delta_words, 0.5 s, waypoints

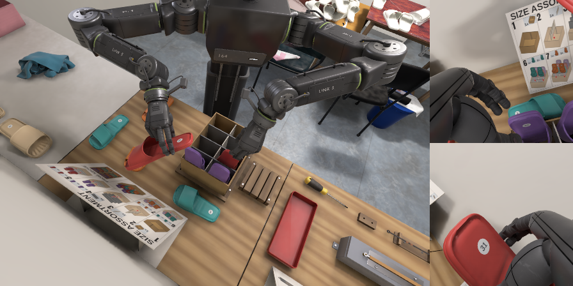R -63 540 313, 28 85 -44, 0 -46 -89, 67, tips 13 1 104, 20 80 106, 6 81 105, -8 35 47, -18 35 43. L 126 579 335, -28 94 19, 26 -12 96, 31, tips 13 -17 105, 20 -61 106, 5 -61 105, -8 -34 55, -18 -32 50. Base. Camera 1690, 9 86 51, 99 -11 0

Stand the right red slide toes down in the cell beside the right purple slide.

R right 39 up 78 near 22 tipnear 4 cw 17 tipright 12 close 15t500516500i500493501m500491500r500500500l500500500 L left 19 up 73 near 23 tipaway 11 ccw 21 tipleft 10 open 1t500500500i500499500r500500500l501500499 B500500500
